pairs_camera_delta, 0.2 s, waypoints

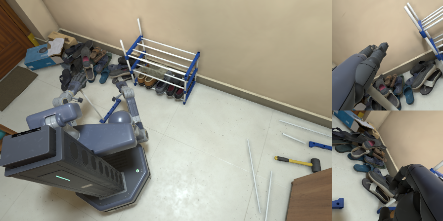R -354 -159 1513, -13 20 97, -53 -84 10, 20, tips 17 23 106, 17 71 107, 7 44 74, -10 40 66, -21 39 60. L -582 -158 1369, 12 0 99, -12 99 1, 29, tips 56 -104 74, 27 -143 97, 4 -153 102, -18 -145 97, -40 -123 85. Base. Camera 1586, -5 -48 -88

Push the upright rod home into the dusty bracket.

R: position x=+0 y=+0 z=+1 grip=+1 thumb thumb_x=+1 thumb_y=+1 thumb_z=+1 index index_x=+0 index_y=+0 index_z=+0 middle middle_x=+0 middle_y=+0 middle_z=+0 ring ring_x=+0 ring_y=+0 ring_z=-1 little little_x=+0 little_y=+0 little_z=+0 | L: position x=+1 y=+5 z=+13 rotation rx=-0.4 ry=+0.1 rz=+0.1 grip=-1 thumb thumb_x=+0 thumb_y=+0 thumb_z=+0 index index_x=+0 index_y=+0 index_z=+0 middle middle_x=+0 middle_y=+0 middle_z=+0 ring ring_x=+0 ring_y=+0 ring_z=+1 | base forward=+0 left=+0 turn_left=+0.0
